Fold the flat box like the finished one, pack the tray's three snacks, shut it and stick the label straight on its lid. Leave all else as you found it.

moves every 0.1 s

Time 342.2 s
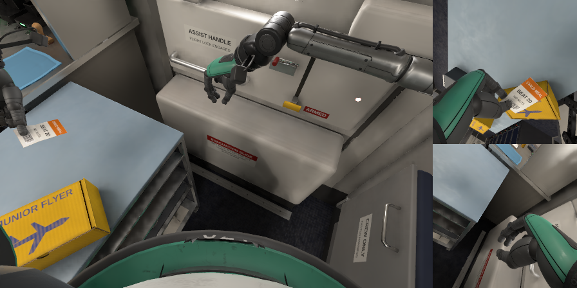C558 R501601349502600499414502550012t515534624i524560626m506560625r490540566l478539560e591548292 L394594320543546422559420485000t515457624i516447625m506454563r490457556l478458551e394503283 E504556

R477502499500498499500 L566505519499472499500e501510507
R476502500500498500500 L566506518499473499500e503509509
R476503499500498500500 L565508517498474498500e504510509
R477503499500498500500 L563509517499474498500e504509508
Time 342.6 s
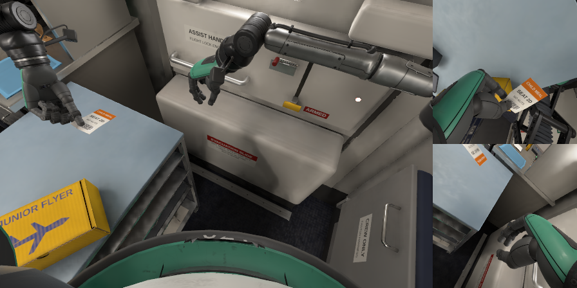C558 R492602349502600499412503548012t515533624i524560626m506560625r490540566l478539560e583549295 L418596327566545439560420506000t515457624i516447625m506454563r490457556l478458551e395507287 E504556

R477502500 L562508517499474498500e503509507
R477502500500498500500 L562507516499474498500e504509508
R478502499 L560508515499475498500e506508509
R482502499500499500500 L550507513500480499500e503509506
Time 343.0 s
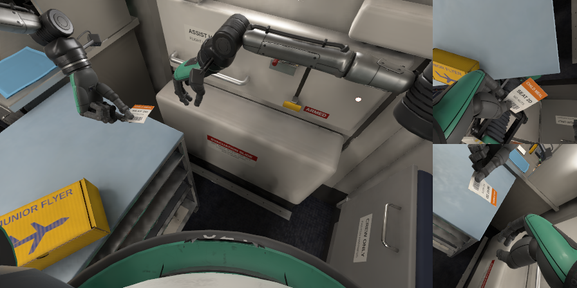C558 R482603349503600498411503546012t515533624i524560626m506560625r490540566l478539560e576549298 L447601334585542468551420530000t515457624i516447625m506454563r490457556l478458551e397510290 E504556

R487500500500499500500 L537504511500485499500e501507503
R493500500 L520502507501491499500e500505502
hold
Lt502492497i501509497
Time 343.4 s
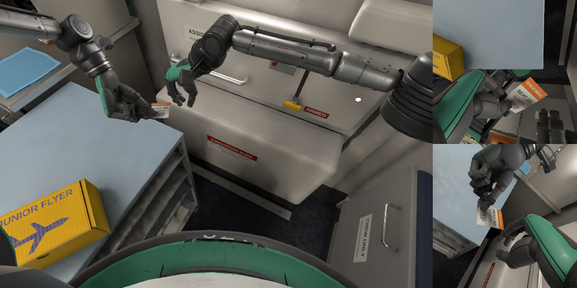C558 R478603349503600498411503545012t515533624i524560626m506560625r490540566l478539560e572549299 L457602338589541480546419537000t515457624i516447625m506454563r490457556l478458551e398512291 E504556

Lt502495498i501505498
Lm500501501r500500501l501500501
Lm500501502
hold
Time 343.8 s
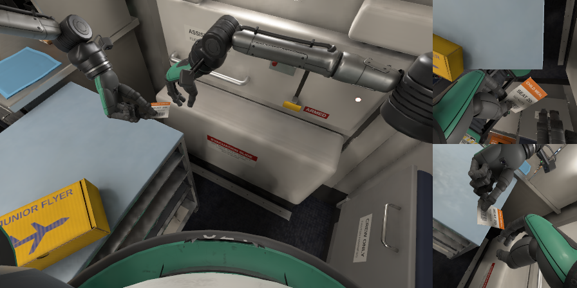C558 R478604349503600498411503545012t515533624i524560626m506560625r490540566l478539560e572549299 L457602338589541480546419537000t515458624i517446625m506455564r490457557l479458551e398513291 E504556

B495503507
B487507519
L499499498500500500500 B476512533
B467517545
